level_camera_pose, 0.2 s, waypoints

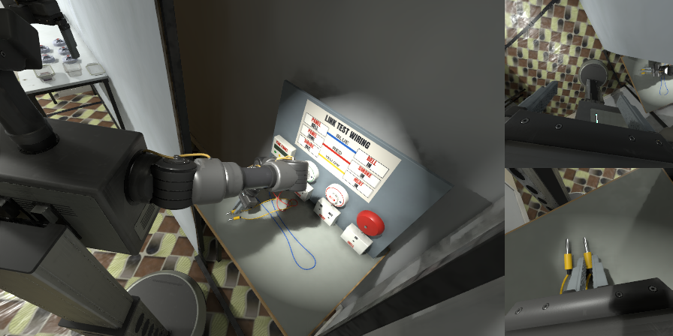R 7 962 637, -46 87 -21, -42 0 91, 13. L -526 303 692, 0 100 0, 99 0 -13, 110. Base. Camera 1842, 6 72 69, 100 -9 0
R502741409454587479458500591013 L369576423500600500599500487110 B500500500

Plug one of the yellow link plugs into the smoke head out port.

R502738409454586479458500591000
